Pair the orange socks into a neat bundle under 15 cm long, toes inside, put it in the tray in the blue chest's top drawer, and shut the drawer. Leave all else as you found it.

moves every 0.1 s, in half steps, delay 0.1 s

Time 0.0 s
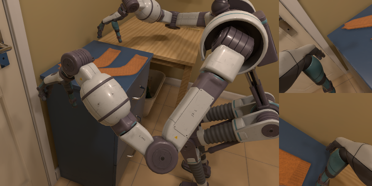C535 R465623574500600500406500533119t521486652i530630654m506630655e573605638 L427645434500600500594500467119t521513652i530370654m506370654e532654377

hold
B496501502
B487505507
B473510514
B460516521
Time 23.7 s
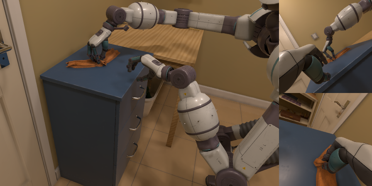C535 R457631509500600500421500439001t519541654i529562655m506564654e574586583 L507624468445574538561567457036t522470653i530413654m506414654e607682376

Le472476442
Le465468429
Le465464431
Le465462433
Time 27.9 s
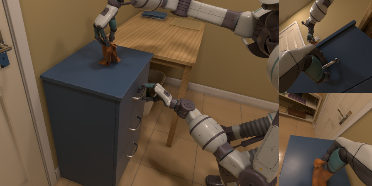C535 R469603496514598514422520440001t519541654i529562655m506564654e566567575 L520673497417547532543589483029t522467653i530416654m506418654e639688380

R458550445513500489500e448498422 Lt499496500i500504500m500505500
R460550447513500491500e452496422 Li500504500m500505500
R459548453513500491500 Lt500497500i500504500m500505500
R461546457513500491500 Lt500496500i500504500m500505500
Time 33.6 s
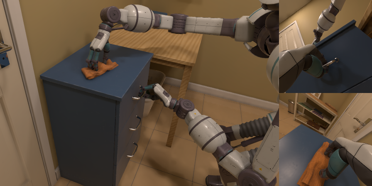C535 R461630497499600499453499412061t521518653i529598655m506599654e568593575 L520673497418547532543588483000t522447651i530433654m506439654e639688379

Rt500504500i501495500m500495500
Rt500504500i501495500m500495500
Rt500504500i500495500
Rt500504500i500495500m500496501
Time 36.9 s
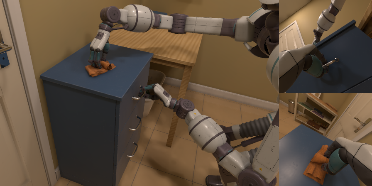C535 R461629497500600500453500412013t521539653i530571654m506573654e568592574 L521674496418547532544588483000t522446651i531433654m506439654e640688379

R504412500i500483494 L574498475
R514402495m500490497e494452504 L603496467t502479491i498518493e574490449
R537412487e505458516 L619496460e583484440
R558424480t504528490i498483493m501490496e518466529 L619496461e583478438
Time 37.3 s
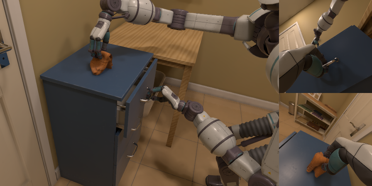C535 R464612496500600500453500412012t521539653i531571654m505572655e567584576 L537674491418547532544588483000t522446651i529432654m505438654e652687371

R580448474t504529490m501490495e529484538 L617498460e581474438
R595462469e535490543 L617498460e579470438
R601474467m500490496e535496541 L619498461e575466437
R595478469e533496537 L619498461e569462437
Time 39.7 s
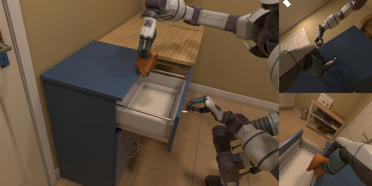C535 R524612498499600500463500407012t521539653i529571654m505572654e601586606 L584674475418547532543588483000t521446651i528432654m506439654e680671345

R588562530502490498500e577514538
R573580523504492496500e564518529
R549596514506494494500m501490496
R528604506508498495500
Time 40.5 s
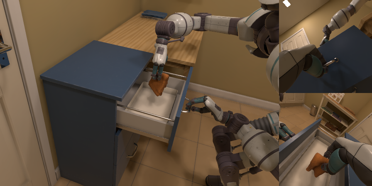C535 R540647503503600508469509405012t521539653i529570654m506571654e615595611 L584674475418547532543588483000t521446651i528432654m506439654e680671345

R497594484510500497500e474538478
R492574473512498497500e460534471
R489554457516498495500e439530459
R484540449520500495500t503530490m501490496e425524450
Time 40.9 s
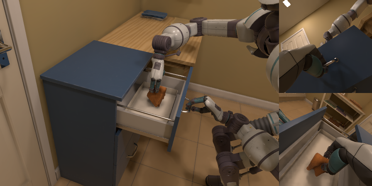C535 R539666498507598517470519407012t521538653i529570654m506571654e607604604 L584674475418547532543588483000t521446651i528432654m506439654e680671345

R482534443520500495500e420522444
R484534447518500495500
R484534451516500495500t504531489m500490496
R485534455516500495500
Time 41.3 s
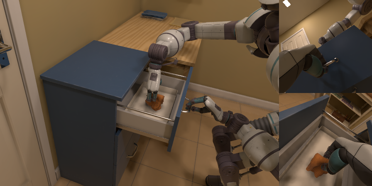C535 R535673488511595530471532410012t521538654i529570654m506571654e592609593 L584674475418547532543588483000t521446651i528432654m506439654e680671345

R487530459516500495500i500482493
R490526465514500497500i500483493 Lt503483493i501515494m500505497
R494518477t502520494i500493497m501498498 Lt501494498i501505498m500502499
R499510492t501500498i499511500m500513500 Lt500501500i499500500m500499500
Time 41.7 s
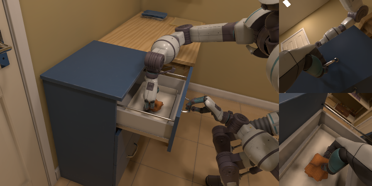C535 R533678482513591538471540413012t521538654i531570654m506571654e583612584 L584674475418547532543588483000t521446651i528432654m505438654e680671345

Rt500485499i499518500m500516499 Li499500500
Rt500482500i499521500m500521500 Lt500501500i499500500m500499500
Rt500482500i500519500m500516500 Li500500499
Rt500492500i500510500m500508500 Lt500502499i500498499m500498499
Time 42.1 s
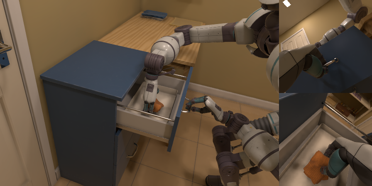C535 R533679482513592538471540413045t521524653i530590654m506591654e583612584 L584674476418547532543588483000t521448652i527430655m505436655e680671345

Rt500499500i500502500m500501500 Lt500509500i501494499m500492499
Ri500498500 Lt501516501i501489500m500484499
Lt501516501i502488500m501485499
R500498498t500501500 Lt500512501m501486500
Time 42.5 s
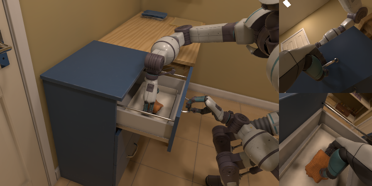C535 R533679482513592538471540413054t521521653i530595654m506595654e583612584 L585673476418547532543588483015t521459652i528422654m505425654e680671345

R497476490 Lt500505501m500494501
R493448479t500502500i500499500e477476488 Lt500502501i501500501m500498501
R492428475496500502500t500501500e480468497
R493424479488500503500
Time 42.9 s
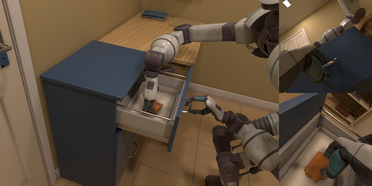C535 R532670479512592537471539413052t521522653i530594654m506594654e580608583 L585673475418547532543589483030t521467653i530416655m506417654e680671345

R497424492475500506500
R500424504467500510500
R503426514463500513500
R506428523463500513500
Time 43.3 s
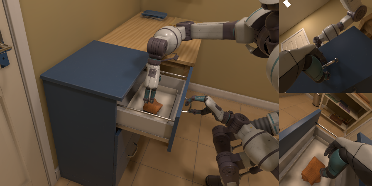C535 R532655477506598519470520407052t521522653i530594654m506594654e588606591 L585673476418547532543589483030t521467653i530417655m506417654e680671345

R511430537467506510500e579482566
R516428553475512508500e583470568
R523428572486518505500e585460566
R528432582494522502500e586456560
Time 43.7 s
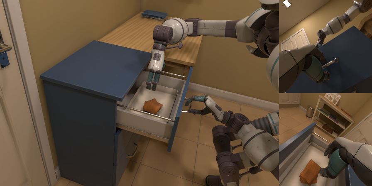C535 R534642484500600502464502407052t521522653i530594654m506594654e599603601 L585673475418547532543589483030t521467653i530417655m506417654e680671345

R528436590498526500500e588450557
R529440592500526500500e592448553
R529442592500524498500
R528442588500522498500
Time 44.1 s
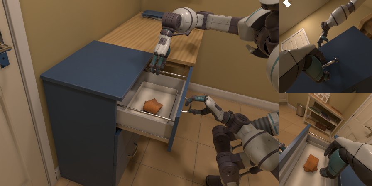C535 R540628504499600500447500415052t521522653i530594654m506594654e622591615 L585673476418546533543589483030t521467653i530417655m506417654e680671345

R523452574500518498500
R518464557500514500500
R510480533502508500500
R505494514
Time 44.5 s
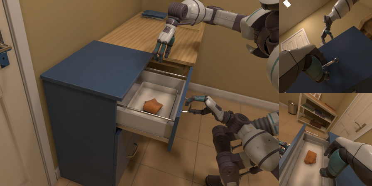C535 R544621516499600500439499421052t521522653i530594654m506594654e633585619 L585673476418546532543589483030t521467653i530417655m506417654e680671345

hold
hold
hold
L465500511
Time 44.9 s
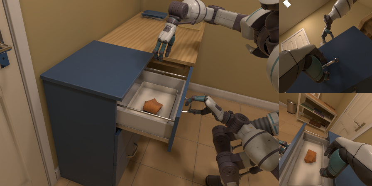C535 R544620517500600501439500421052t521522653i530594654m506594654e635584620 L585673475418547532543589483030t521467653i530417655m506417654e680671345

L428500525
R498500500 L397498535
L383502538i500496501m500496502
L377502539i500495501
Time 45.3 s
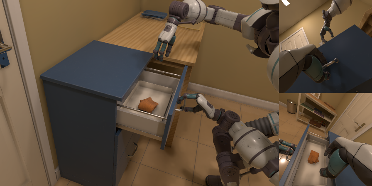C535 R545620516500600501439500421052t521522653i530594654m506594654e635584619 L571673480417546532543589483027t521467653i530421654m506420653e676676351

L379502537i500494501m500495502e427540565
L379502537i500494501e421534564
L383502536i500494501m500495502e421528562
L391500532i500494501m499494502e428522557
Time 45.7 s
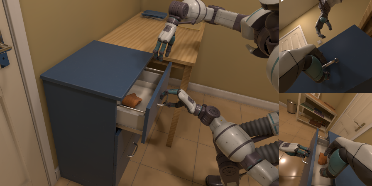C535 R544620517500600501439500421052t521522653i530594654m506594654e635584619 L546673489417546532543589483028t521467653i530419654m506419654e658685367

L406500527i500494501e434518547
L416500524i500494501e439512542
L422500522e441510538
L430500519m500494502e447506534
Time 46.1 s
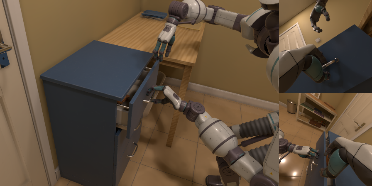C535 R544620517500600501439500421052t521522653i530594654m506594654e635584619 L529673494417546532543589483029t521467653i530418654m506418654e646688375

L441500518i501494501e456504527
L463500509e471502516
L482500503
Li500497501
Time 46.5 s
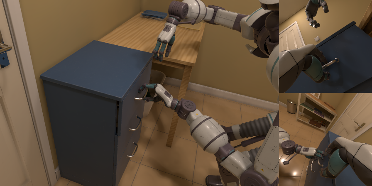C535 R544620517500600501439500421052t521522653i530594654m506594654e635584619 L522673496417546532543589483033t521467653i530413655m506414655e641688379

Li499503500m500502500
Li499505500m500504499
Li500504499
Li500502499
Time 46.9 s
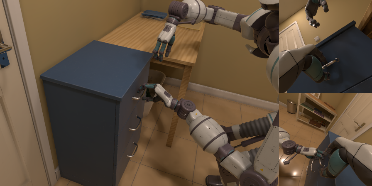C535 R544620517500600501439500421052t521522653i530594654m506594654e635585619 L521673496418547532543589483031t521467653i530416655m506416655e640688379

L502502502
hold
hold
hold
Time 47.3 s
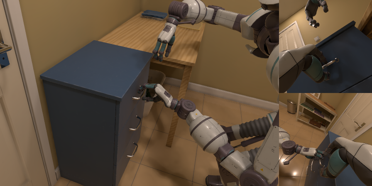C535 R544620517500600501439500421052t521522653i530594654m506594654e635585619 L522673496418547532543589483030t521467653i530417654m506416655e641688379

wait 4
L525492492
L549484482
L574476475
L580474472e559490462
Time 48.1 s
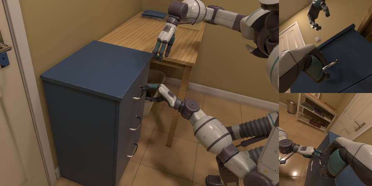C535 R544620517500600501439500421052t521522653i530594654m506594654e635585619 L528671494418547532544588483030t521467653i530417654m506416655e644688377

L582476474e557488460
L574478475e553488464
L558482480e544490473
L541486485e531492482
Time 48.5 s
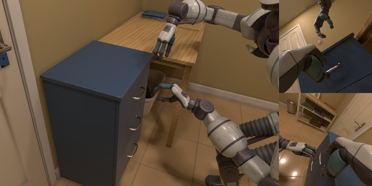C535 R544620517500600501439500421052t521522653i530594654m506594654e635585619 L545666488418547532543588483030t521467653i530417654m506416655e658686368

L523492494e515494491
hold
L500500500
hold
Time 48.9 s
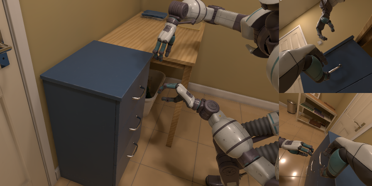C535 R544620517500600501439500421052t521522653i530594654m506594654e635584619 L548665488418547532543588483030t521467653i530417654m506416655e660685367

hold
hold
hold
hold
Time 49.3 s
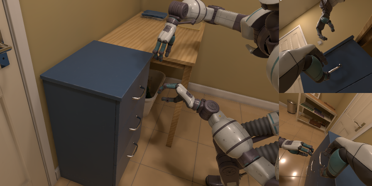C535 R544620517500600501439500421052t521522653i530594654m506594654e635584619 L548665487418547532543589483030t521467653i530417654m506416655e660685367

hold
hold
hold
hold
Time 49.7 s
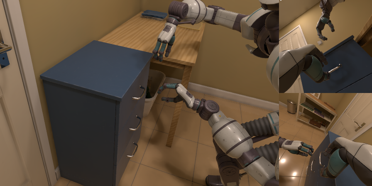C535 R544620517500600501439500421052t521522653i530594654m506594654e635584619 L548665488418547532543589483030t521467653i530417654m506416655e660685367

done
